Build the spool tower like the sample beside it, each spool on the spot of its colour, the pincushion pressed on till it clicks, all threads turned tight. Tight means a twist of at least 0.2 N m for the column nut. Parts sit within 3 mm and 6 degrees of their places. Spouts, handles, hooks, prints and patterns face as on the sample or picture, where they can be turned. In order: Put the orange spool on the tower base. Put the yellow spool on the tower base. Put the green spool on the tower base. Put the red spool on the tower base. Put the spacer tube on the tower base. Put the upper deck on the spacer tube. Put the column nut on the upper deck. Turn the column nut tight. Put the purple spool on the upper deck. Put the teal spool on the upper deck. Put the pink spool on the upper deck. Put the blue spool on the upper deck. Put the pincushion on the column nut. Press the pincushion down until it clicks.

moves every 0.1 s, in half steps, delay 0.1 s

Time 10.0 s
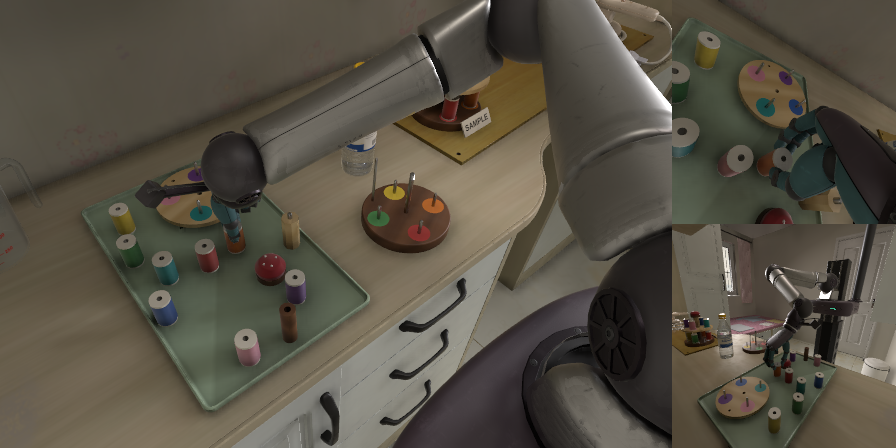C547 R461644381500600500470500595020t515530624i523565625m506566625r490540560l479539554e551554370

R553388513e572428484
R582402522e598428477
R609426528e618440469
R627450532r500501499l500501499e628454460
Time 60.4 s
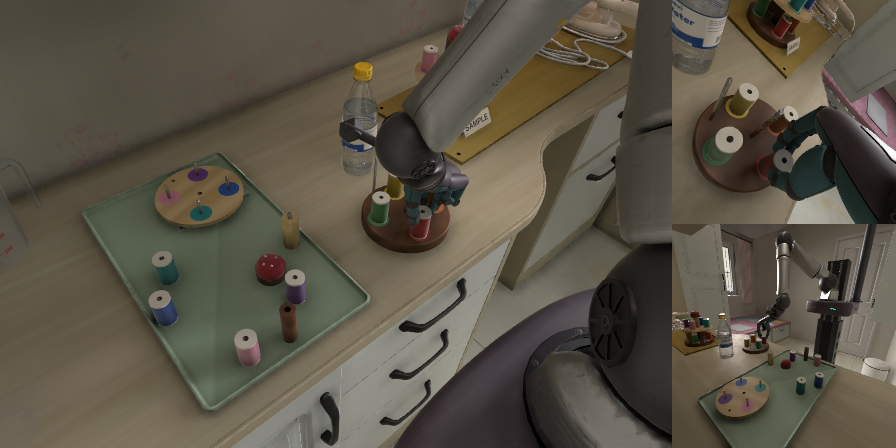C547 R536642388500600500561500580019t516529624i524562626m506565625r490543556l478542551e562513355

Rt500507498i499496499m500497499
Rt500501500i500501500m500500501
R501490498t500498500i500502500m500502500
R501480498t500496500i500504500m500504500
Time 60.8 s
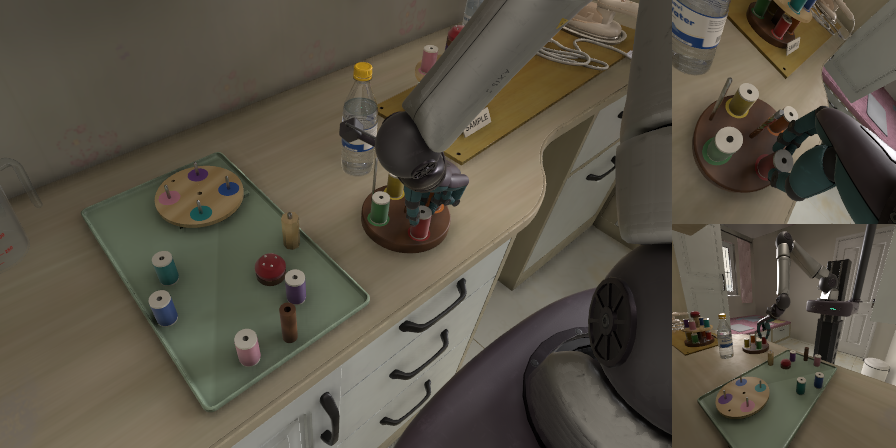C547 R536642388500600500561500580021t516528624i524562626m506565625r490543556l478542551e562513355

R496458494t500499500i500501500m500501500
R490432488t500498500i500504500m500503500
R471426470t500496500i500508500m500504500r500499502l500499501
R444442445r500498506l501498505
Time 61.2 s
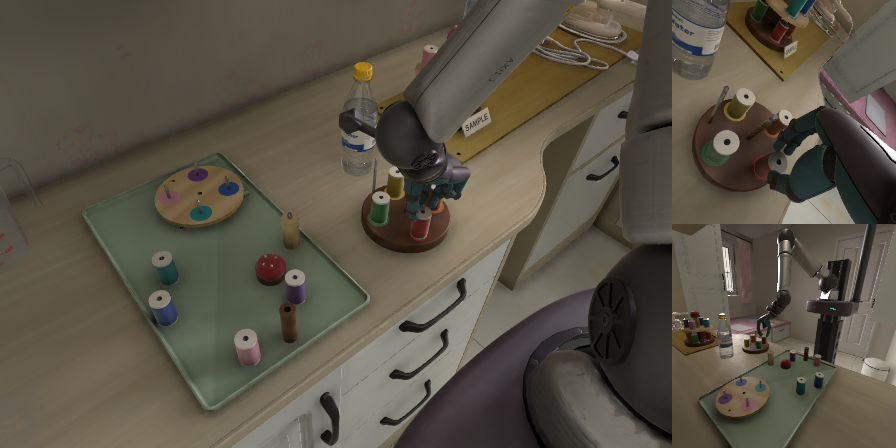C547 R535637387500600500561500580026t516525624i524565626m506568625r490543556l478542551e561508351

R420468423m500503500r500498504l500498504e453482489
R405490411r500497504l501498506e440502508
R402500406r500499505e431514515
R401504404l501500504e421520518
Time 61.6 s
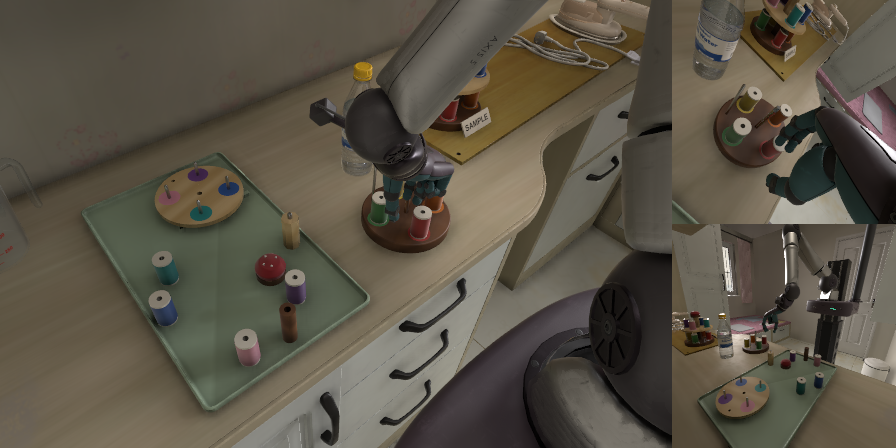C547 R525630378500600500561500580036t515522624i524573626m506572625r490541561l478540556e555503348

R401504404l500500502e415524516
R401504404r500500502e410526513
R401504404r500500501e407530510
R401504404
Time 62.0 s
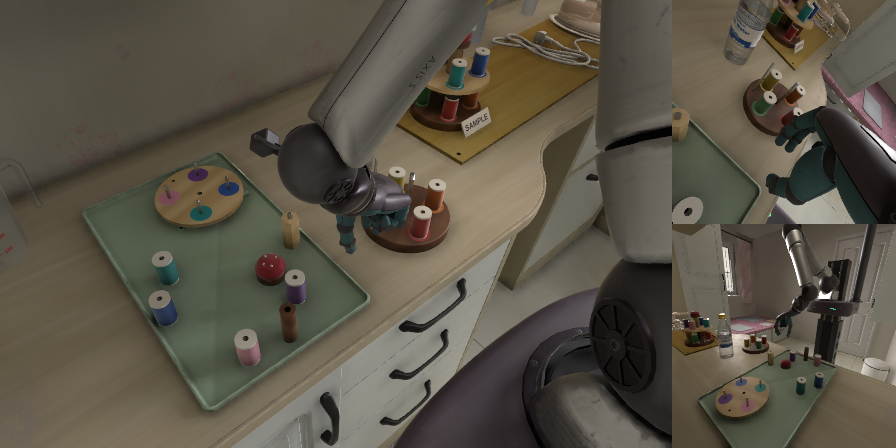C547 R508631362500600500561500580036t515521624i524573626m506572625r490540565l479539559e542507350

R404504407
R411504412
R425504425
R444502443
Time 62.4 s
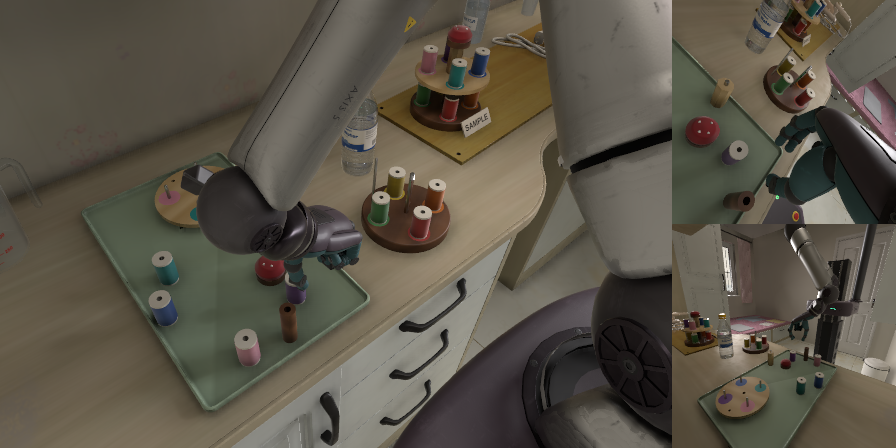C547 R493631348500600500561499579036t515521624i524573626m506572625r490540566l479539559e526512350

R464502463
hold
hold
hold
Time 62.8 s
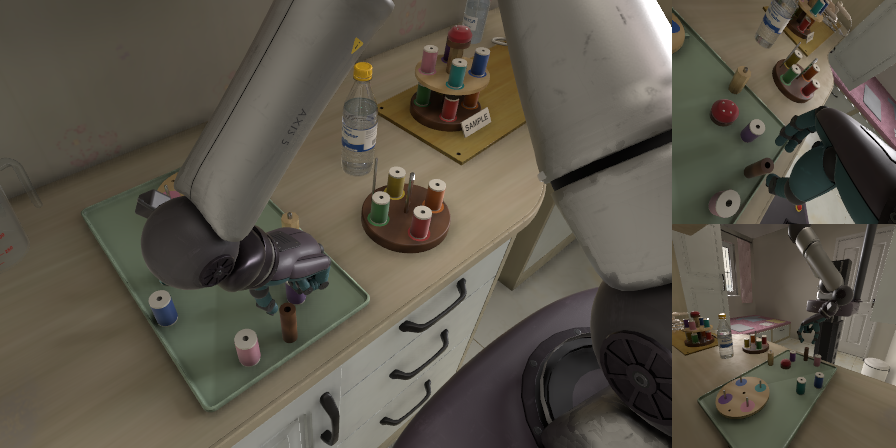C547 R485632340500600500561500580036t515521624i524573626m506572625r490540566l479539559e518514349

hold
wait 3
R504498501
hold
hold
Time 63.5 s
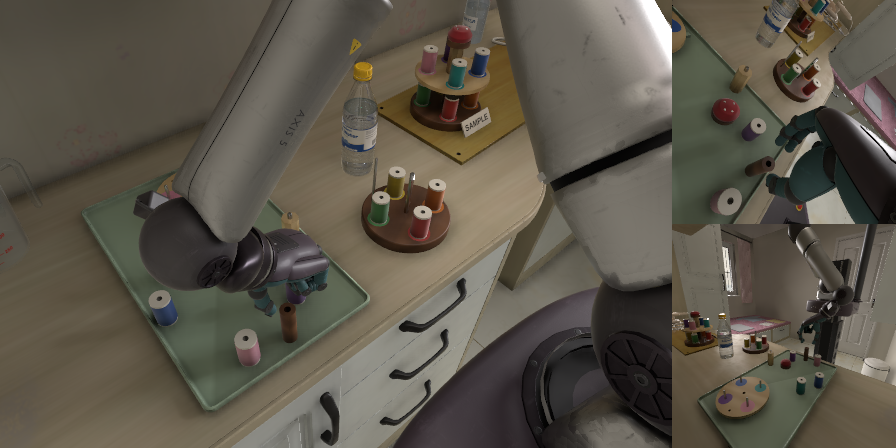C547 R485632340500600500561500580036t515521624i524573626m506572625r490540566l479539559e518514349

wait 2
R503508499
R503520499
R503538499
R503550499t500506500i500492499m500494500
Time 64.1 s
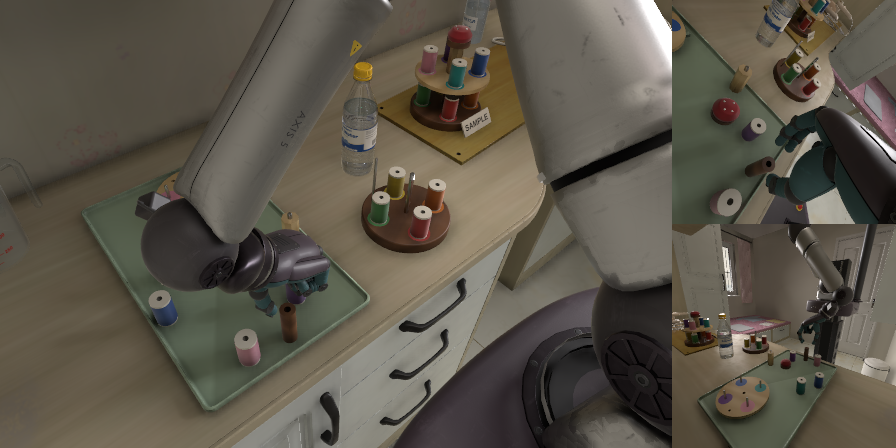C547 R485633340500600500561500580036t515521624i524573626m506572625r490540566l479539559e517515349

R503550499t500512500i500486499m500488500e479546518
R503540499t499512500i500486500m500488500
R503524499t499510500i500495500m500495500
Rt500499500
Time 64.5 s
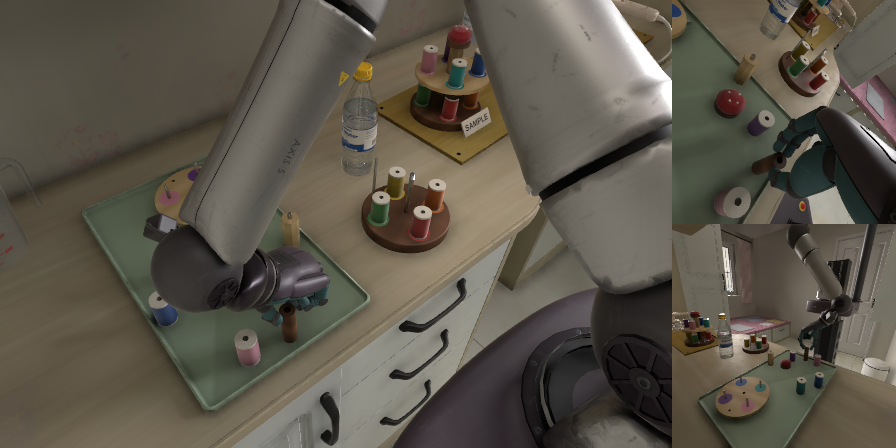C547 R485641340500600500561500580017t515530625i524561626m506563625r490540566l479539559e514522351

Rt501505498i499498499m500496498r500500499
Rt501511496i498494498m500492497r500500497l501500498
Rt501516494i498492497m499491496
Rr500500497l501501497
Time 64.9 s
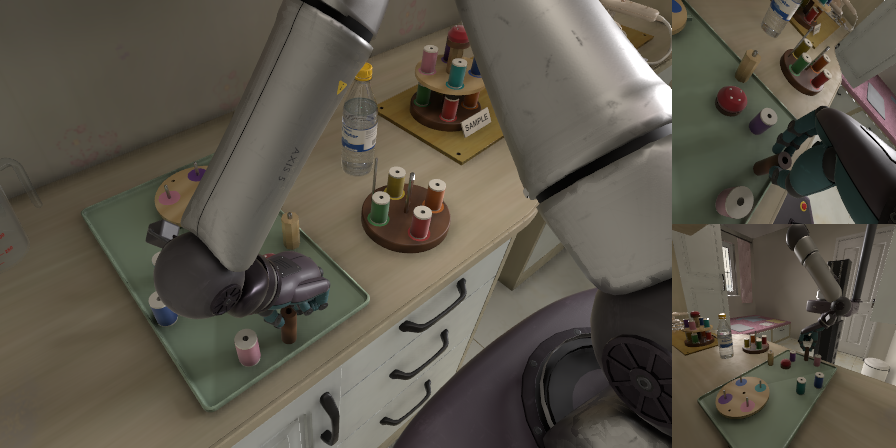C547 R485642340500600500561500580014t516532624i524559625m506562625r490540565l479539559e513523352

R502492501t501516495i499492498m499491497r500500497
R504476501m500491497r500500497l501500497
R509450510r500500497l500500498
R520422522r500500497l500500498
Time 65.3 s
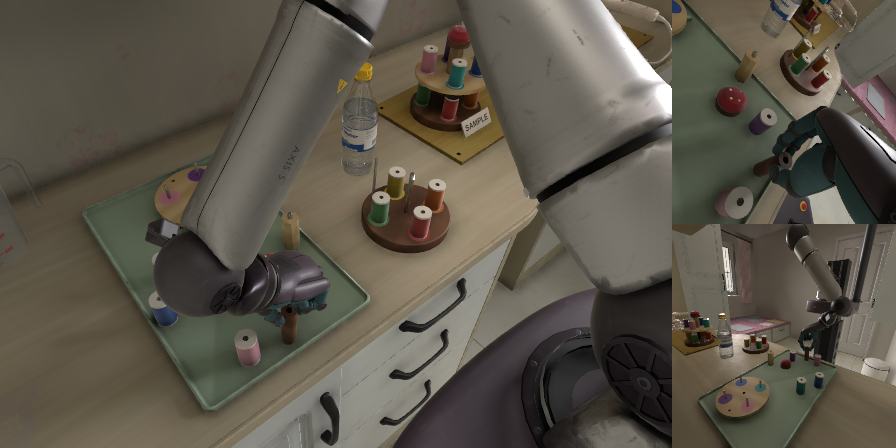C547 R485641340500600500561500580012t516533624i523558625m506561625r490540561l479540556e514522352

R537408544
R558406568m500491496r500501498l500501498
R574420589
R584436601e624434477
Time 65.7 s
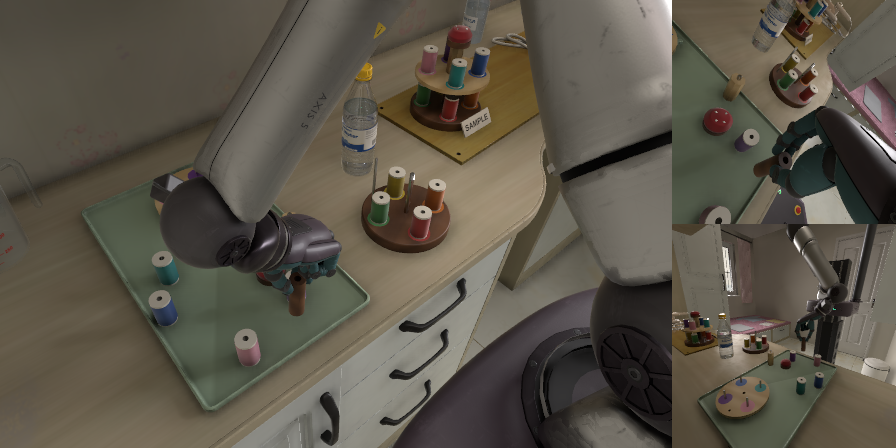C547 R490628346500600500561500580012t516532624i524558625m506561625r490540558l479540553e525510349

R590452608t500515495r499501499l500501498
R594460614
R594466616
R594466616r500501499
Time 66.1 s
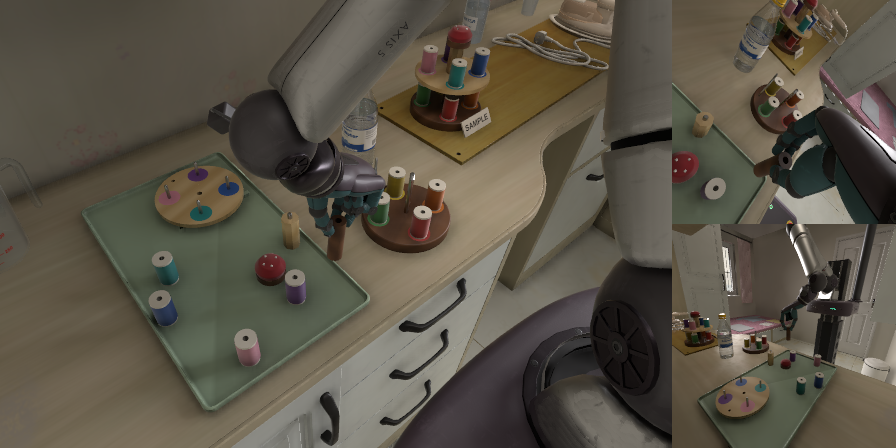C547 R503619363500600500561500580012t515532624i523558625m506561625r490541557l478541551e544500345

R594468614
R594470614e575486477
R594474614e568496485
R590482608e560506494
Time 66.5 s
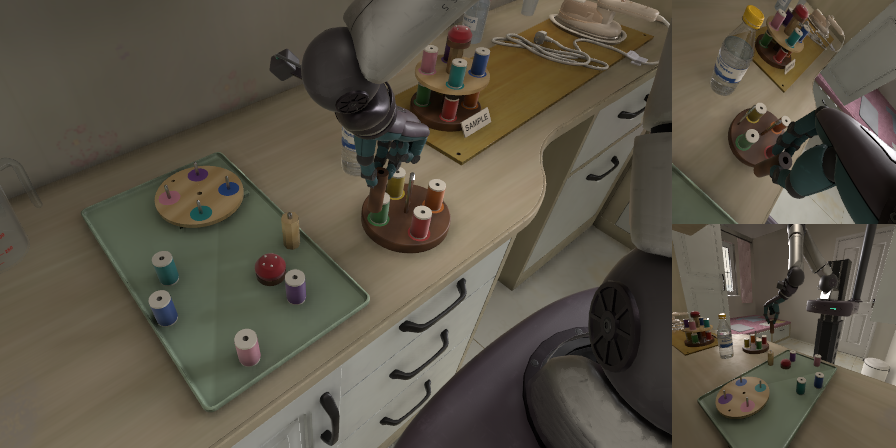C547 R518614382500600500561500580012t515532624i523558625m506561625r490542556l478541551e558496340

R577494592
R557508566
R535514538
hold
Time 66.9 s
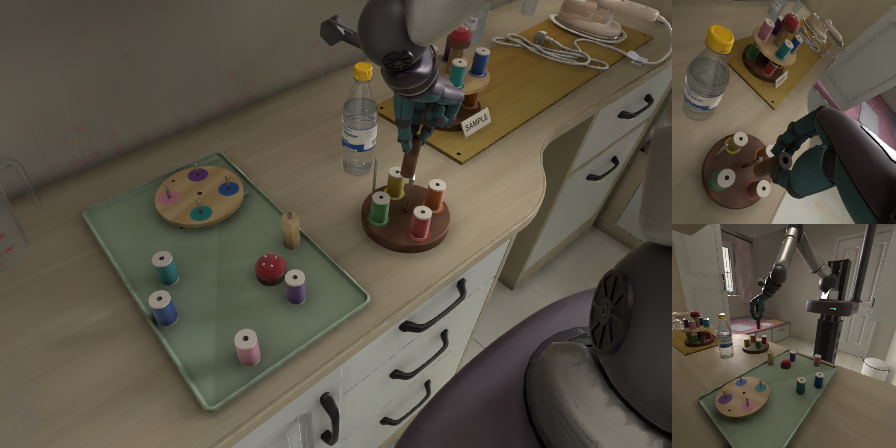C547 R531613398500600499561500580012t515532624i523558625m506561625r490542556l478541551e566497340

hold
R502500501
hold
hold
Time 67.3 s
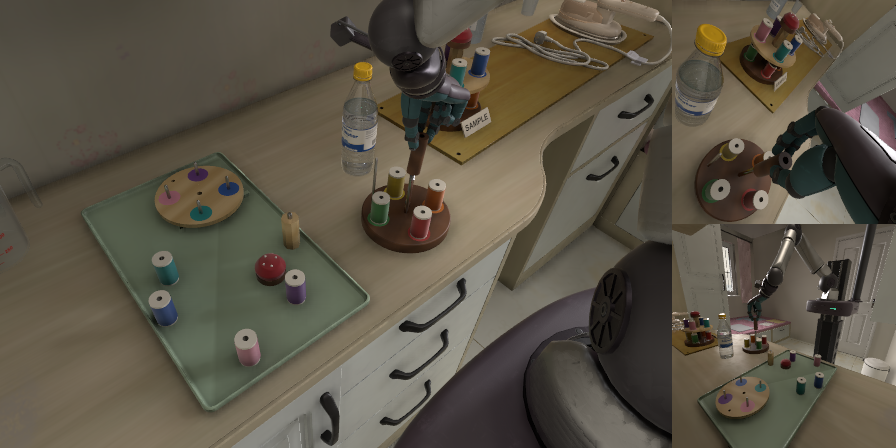C547 R533614400500600500561500580012t515532624i523558625m506561625r490542556l478541551e567498341

hold
hold
R500498496
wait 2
R499498497
hold
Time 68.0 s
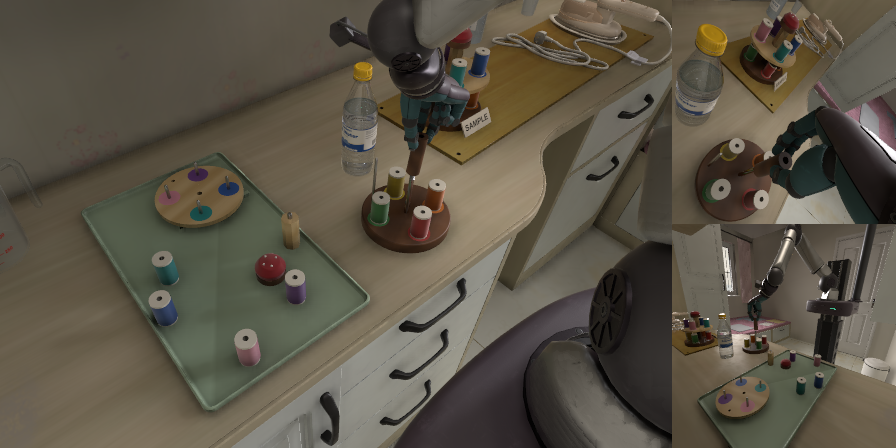C547 R532614400500600500561500580012t515532624i523558625m506561625r490542556l478541551e567498341

hold
R496500500502500494500t500514496i499494498r500501499
R492502504504500489500t500513496
R492504504504500489500t500512496i499495498m500492496
hold
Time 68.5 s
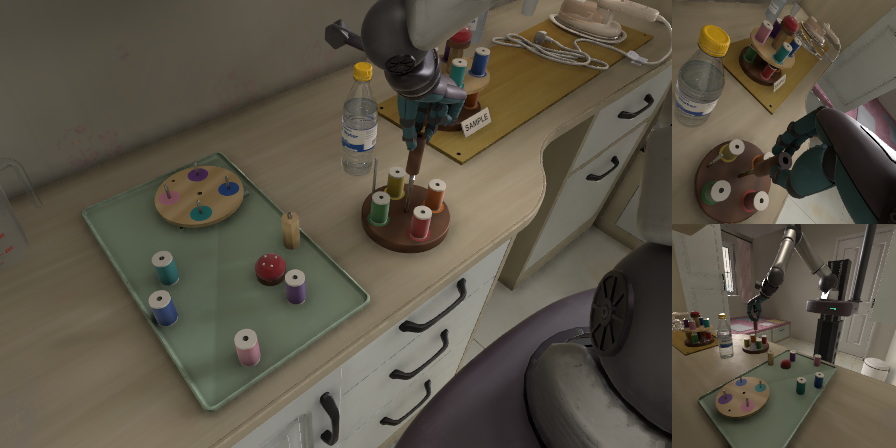C547 R532615400503600501560497580012t515532624i524558625m506561625r490543556l478541551e566499342

R501500498501500496500
Rm499493497
Rt501512497i499496499
hold
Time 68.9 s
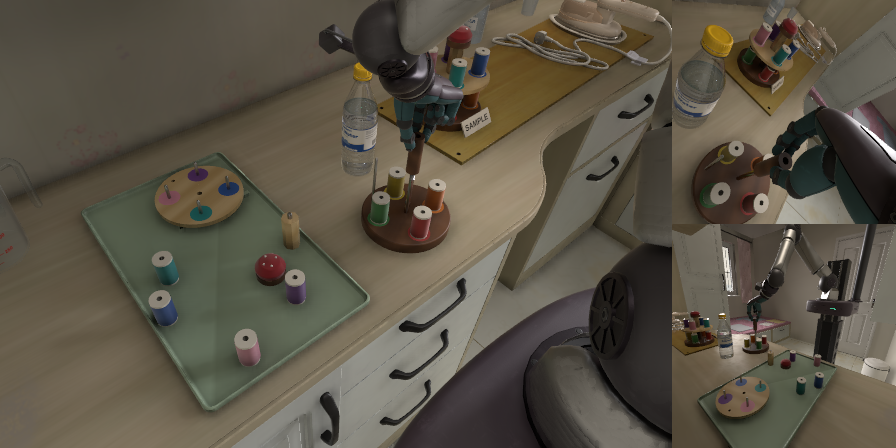C547 R531615400506600502561495579013t515532624i524557625m506561625r490543556l478541551e564499343

R501502498
R501508498
R501514496
R501518496
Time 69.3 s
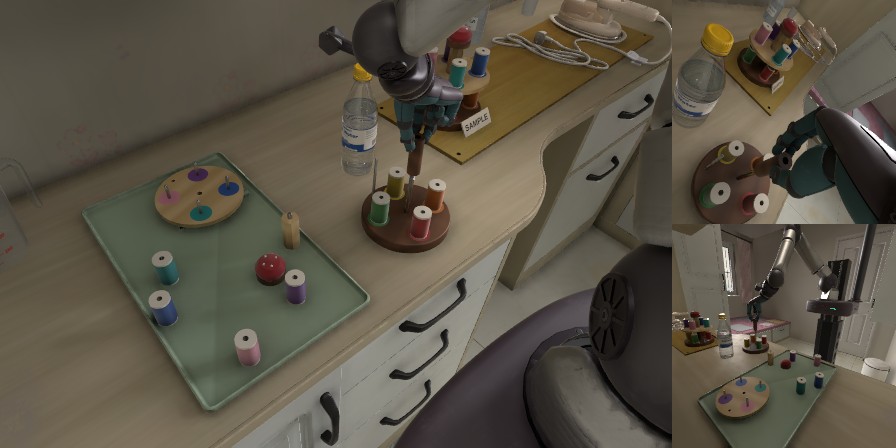C547 R532616400506600502560495579013t515532624i523558625m506561625r490543556l478541551e564500343

R501526498
R501538498
R500554500
R503568499
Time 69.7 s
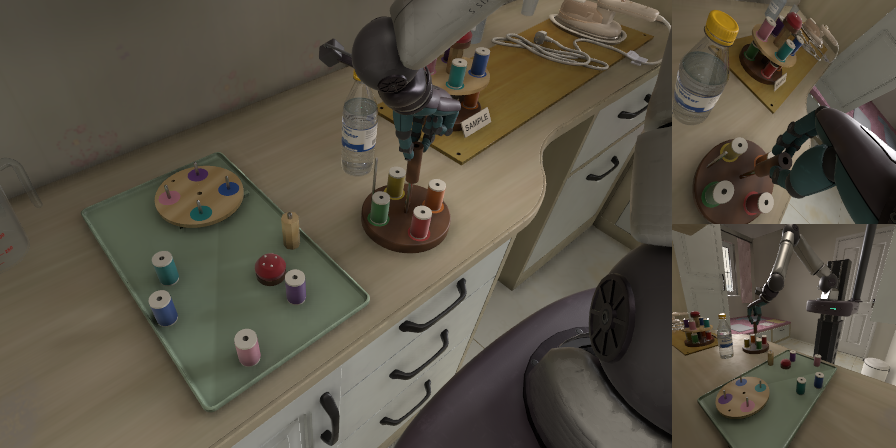C547 R532620400506600502560495580013t515532624i523558625m506561625r490543556l478541551e563502346

R503576499e493556547
R503578499e493560547
R501568498t500511497m500494498
R501552498t500510497i500496498
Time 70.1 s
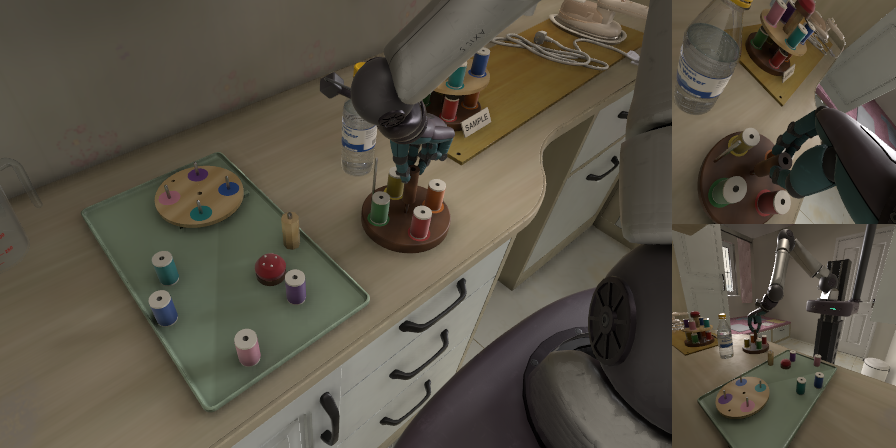C547 R532632401506600502560495580013t515532624i523558625m506561625r490543556l478541551e562510353

R501532498
R501516498t500509498i500497499
Rt500510497i499497499
Rt500511497m500493497
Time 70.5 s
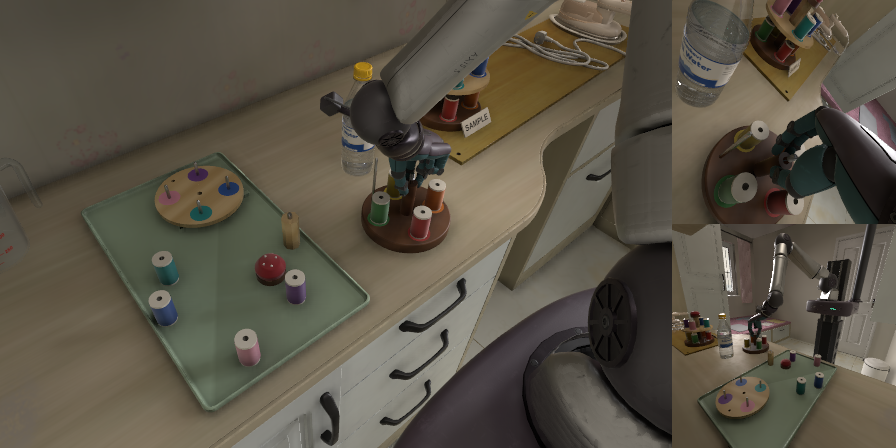C547 R532638400506600502560495580013t515532624i524557625m506561625r490543556l478541551e561515357

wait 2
Rt500505499i500498500m500496499
R501494498t501500500i501500500m499500500
R501484498t500498500i500502500m500502500
R498470499t500496500i500504500m500504500
R491442501501502503500t500492500i500511500m501508500r500499502l500499501
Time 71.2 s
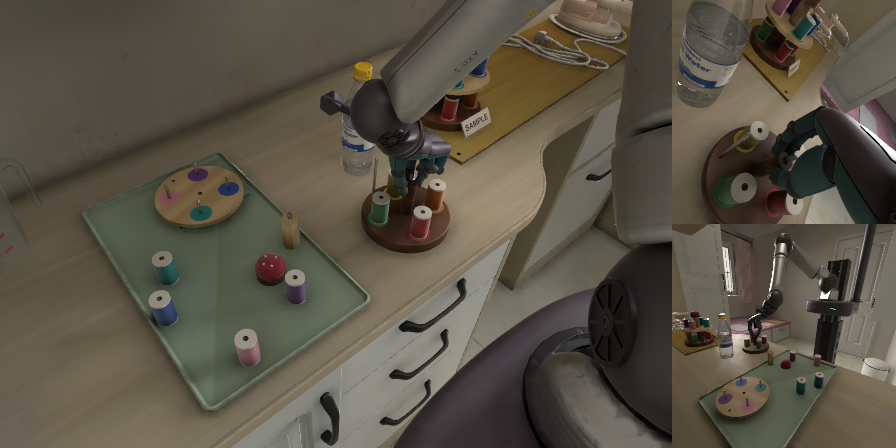C547 R532637401506600502560495579016t515530624i524559625m505563626r490543556l478541551e561515356

R480418501500506504500t500498500i500505500m501502500l501498503
R453408506499512508500t500492500i499511500m500508500r500498506l500498505
R425416513497520509500r500499504e481474482
R395446519491526512500t500495500m500506500
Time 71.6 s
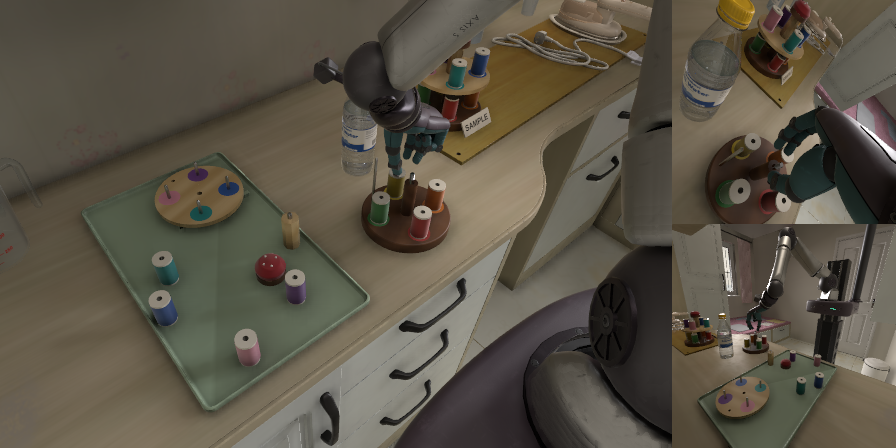C547 R528625401503600502564496577031t515523624i524569625m506570626r490541560l478539554e561508351

R378480523490532511500r500500502l501500502
R372510523489534513500
R370528522491534514500r500500502l501500502
R370538522491534514500r500500502l500500502
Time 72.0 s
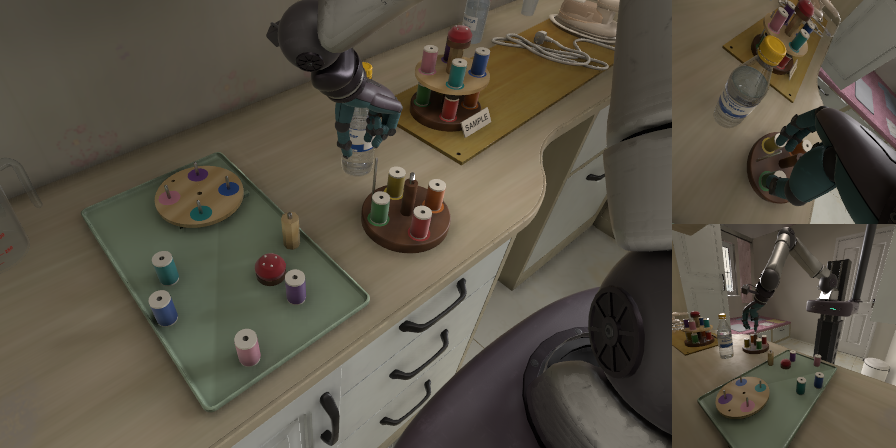C547 R508622405497600497576505565039t515520624i523573625m506574626r490541562l479539557e553511354

R372542523491534512500r500500502
R372544523491532512500r500500502l500500502
R373542521493532514500r500500502
R373542521494532515500
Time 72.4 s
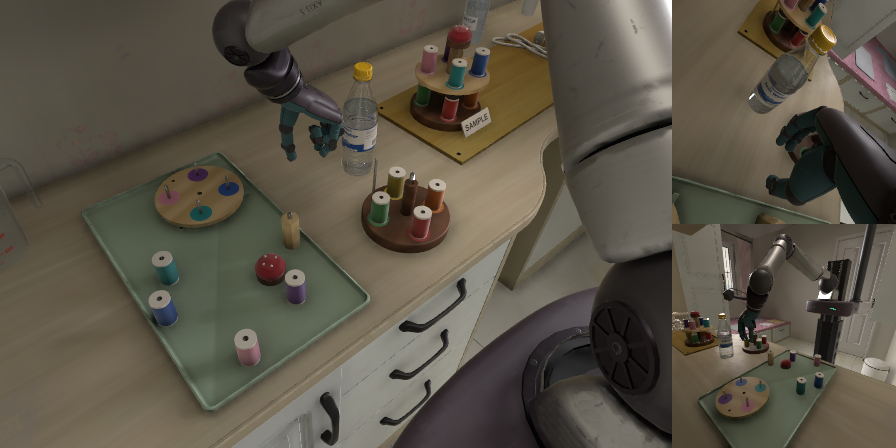C547 R487628409489599493586513549039t515520624i523573625m506574626r490541565l479539559e539525362

R375542522494534515500
R381540522495532513500
R391536519497530514500
R416528514498522512500
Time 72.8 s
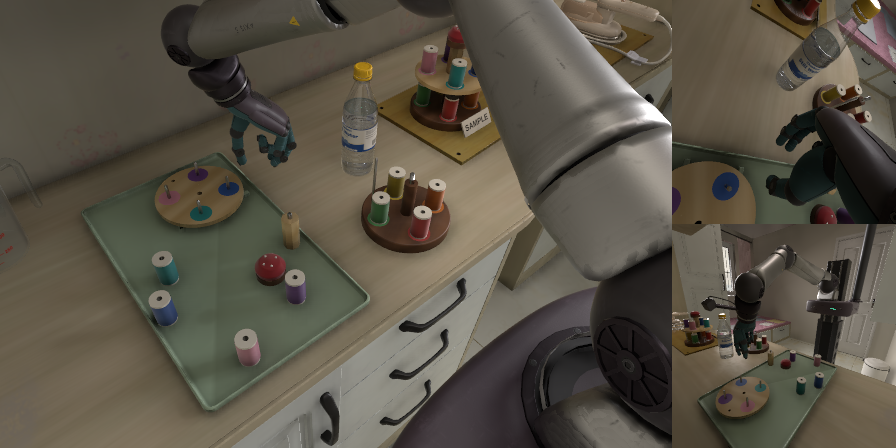C547 R466635413480598492592521532039t515520624i523573625m506574626r490541566l479539560e523541363

R441520510499516508500
R468510505500510504500
hold
hold
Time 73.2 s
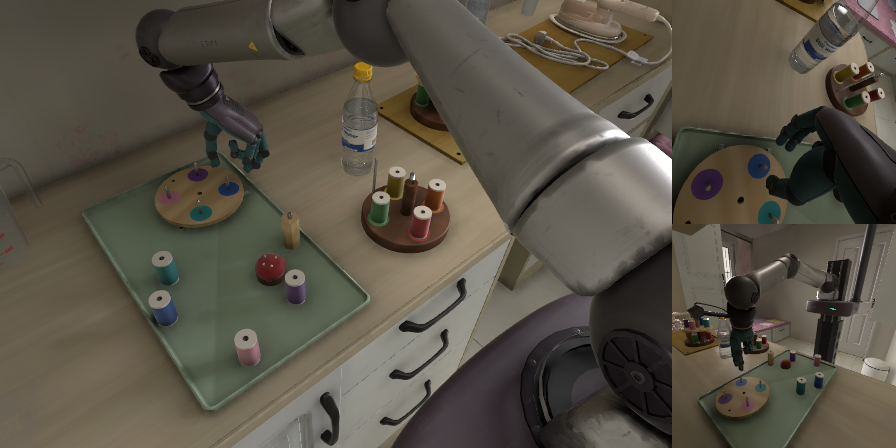C547 R456639414476597493594525523039t515520624i523573625m506574626r490541566l479539560e512552361

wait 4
R502498501
hold
hold
R503498499
hold
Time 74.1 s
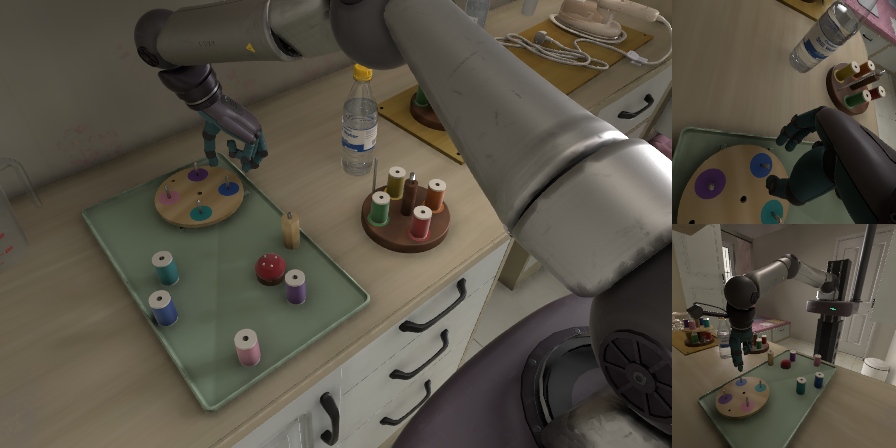C547 R456639415475597494594525523039t515520624i523573625m506574626r490541566l479539560e512552361

hold
R503506499
R503516499
R503532497
R503542497
R503548499
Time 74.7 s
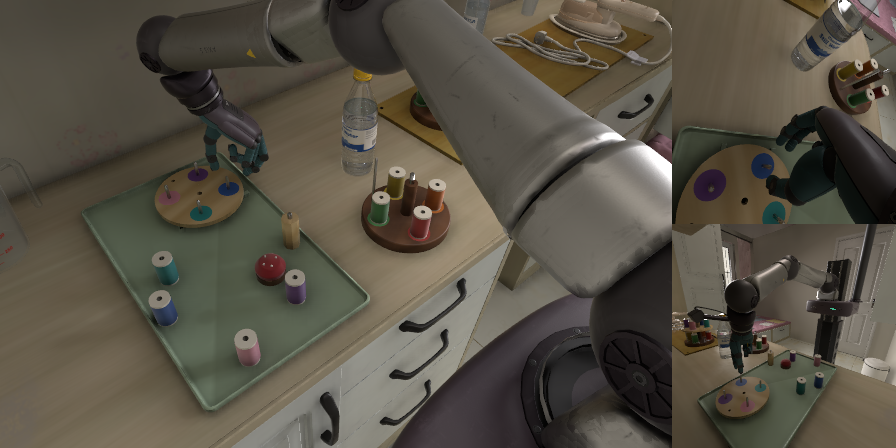C547 R456642415475597494594525523039t515520624i523573625m506574626r490541566l479539560e511553361

R503548499
R503542499
R503534499
hold
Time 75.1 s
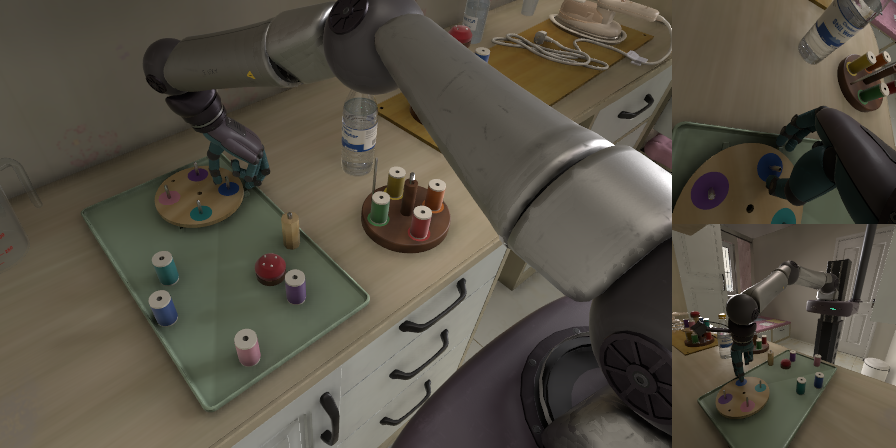C547 R456649415475597494594525523039t515520624i523573625m506574626r490541566l479539560e510559361

hold
hold
hold
Rt500512500i500489500m500487500
hold
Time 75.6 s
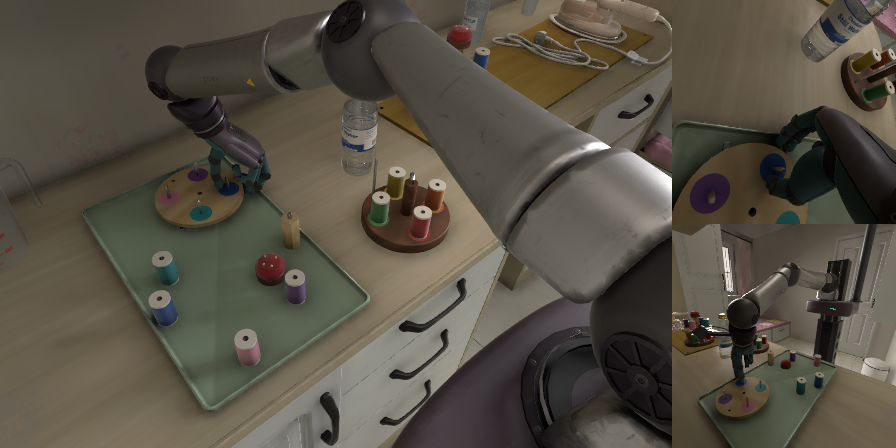C547 R456651415475597494594525523038t515520624i523573625m506574626r490541566l479539560e510561360

Rt500511500i500489500
Rt501503498i500501499m500500498r500500499l500500499
Rt501508497i500501499m500500497r500500497l500500497
Rm500500498l501500497
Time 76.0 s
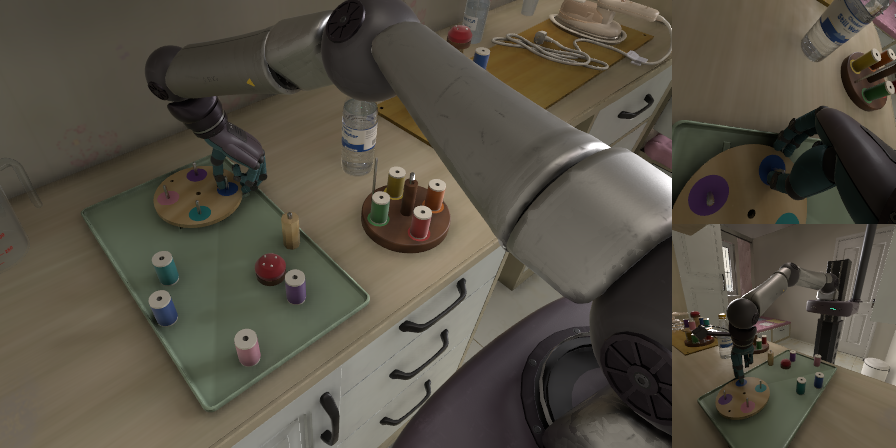C547 R456651415475597494594525523026t515525625i524566625m506566626r490541565l479539559e510561360

Rt501510498i499495499m500494499r500500497
R503498499t500508499i499494499r500500497l501501498
hold
Rt500509498r500500497l500500498
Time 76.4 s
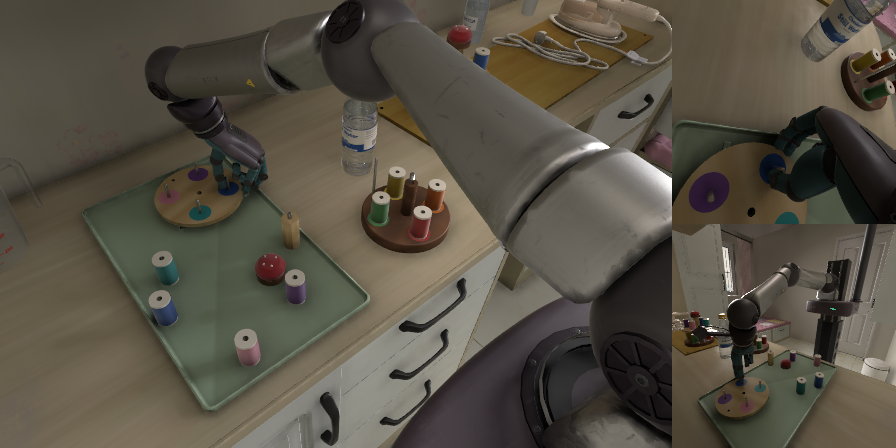C547 R456651415475597494594525523025t515526625i524566625m507566626r490541562l479540556e510561360

Rr500500497l500500498
hold
hold
R503490499r499501499l500501499
R503480499
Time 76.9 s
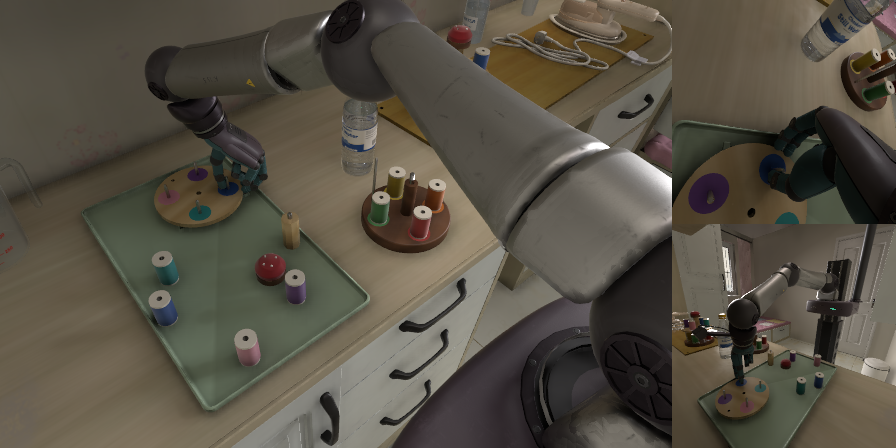C547 R456651415476597494594525523025t515526625i524566625m507566626r491541559l479540553e510561360

R507462498
R516446497
R540432496499498502500i500500501r500501499
R564426494
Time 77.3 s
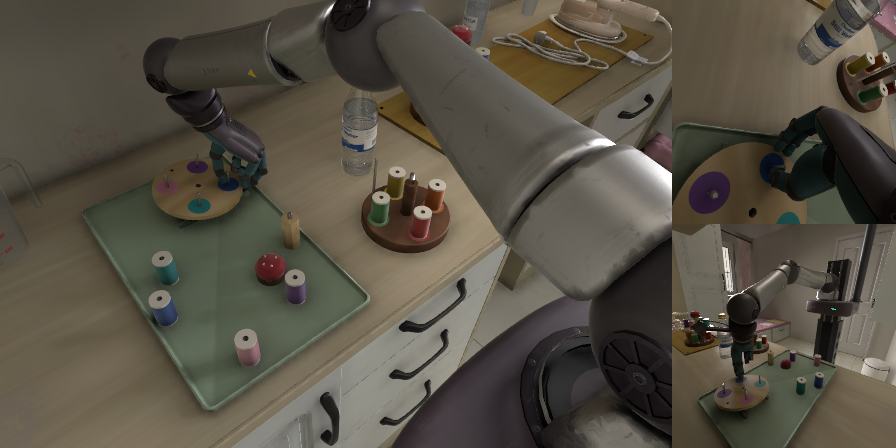C547 R457647414475597494594525523021t515528624i523563625m507566626r490541558l478541553e511557361

R589426490
R605430488500498500500
R614438487500498500500i500499499m499494497
R620444487500496500500
